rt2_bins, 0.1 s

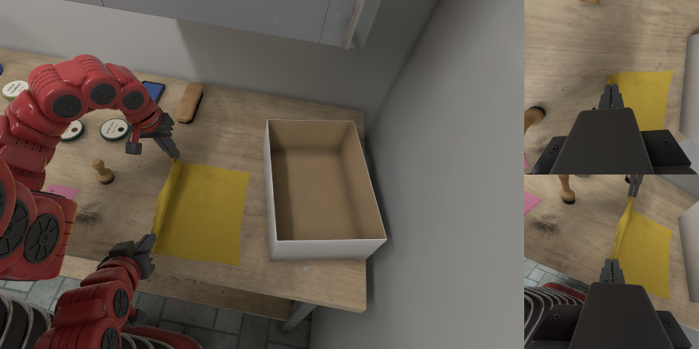R 160 317 951, -9 71 -70, 94 30 18, 2. L 137 549 949, 20 14 -97, 97 11 22, 2. Camera 393 101 1599, -3 55 -83, 98 17 7

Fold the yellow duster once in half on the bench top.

0 145 130 128 130 118 120 253 145 129 130 131 126 129 255
